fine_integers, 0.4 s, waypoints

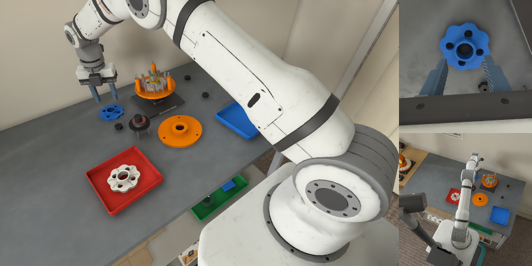R 742 162 71, 0 -1 -100, -46 -89 1, 49. Base. Camera 44 282 541, 55 -43 -72, -61 -80 0
74214,16152,7099,30463,-7429,-41,4877,0,0,0

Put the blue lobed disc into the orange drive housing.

74195,16263,2013,30469,-7573,10,4877,15,-2,0
